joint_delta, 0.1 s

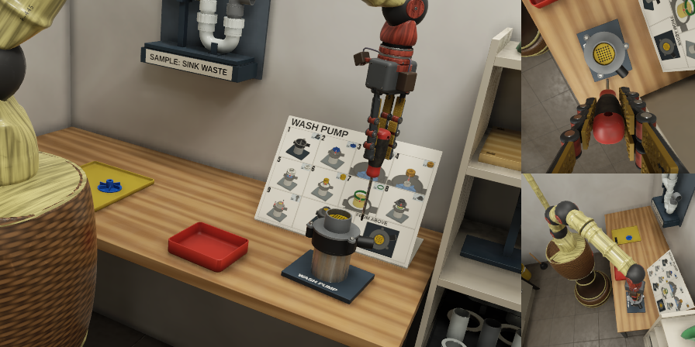R joints 53 33 20 62 0 65 64, 468 -574 332, 0 0 -100, 90 -45 0, 30. Torso joints 309. Base. Camera -635 -738 666, 88 32 -36, 38 -92 11

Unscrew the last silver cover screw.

R504483508519501490780491
